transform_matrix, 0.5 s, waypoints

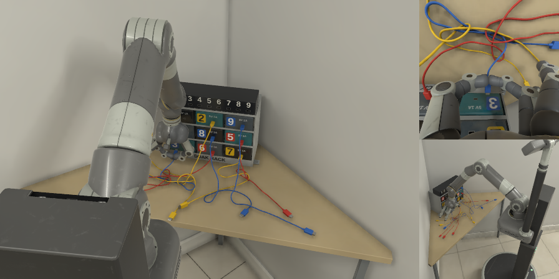R 693 31 51, 11 5 -99, 7 100 6, 0, tips 0 -12 158, 30 103 172, 0 8 160, -30 109 169. Base. Camera -419 -239 955, 80 10 -59, 12 -99 -1
matrix: -0.991 0.070 0.110 0.693 0.076 0.996 0.050 0.031 -0.106 0.058 -0.993 0.051; gripper: 0.000; thumb: 0.000 -0.012 0.158; index: 0.030 0.103 0.172; middle: 0.000 0.008 0.160; ring: -0.030 0.109 0.169
base: 0.000 0.000 0.000

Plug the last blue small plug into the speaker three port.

matrix: -0.984 0.110 0.142 0.703 0.119 0.991 0.058 0.003 -0.134 0.074 -0.988 0.044; thumb: 0.000 0.000 0.151; index: 0.030 0.095 0.176; middle: 0.000 -0.010 0.148; ring: -0.030 0.108 0.169
